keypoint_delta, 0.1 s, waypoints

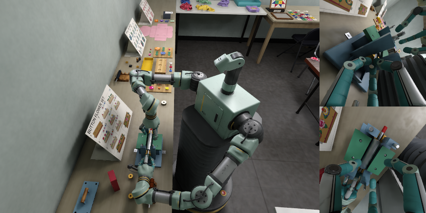R -46 890 680, 0 100 0, 100 0 -7, 62, tips 0 -39 146, 33 19 147, -34 19 146. L -70 979 574, 6 25 97, 2 -97 25, 6, tips 0 10 146, 10 -6 146, -10 -6 146. Base. Camera 1056, 0 70 71, 100 0 0

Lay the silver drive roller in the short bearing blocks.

R500470504495499502504499501t500500500i501501500m499501500 L500500499499507498500495501t500500500i500499500m500500500 B500501500
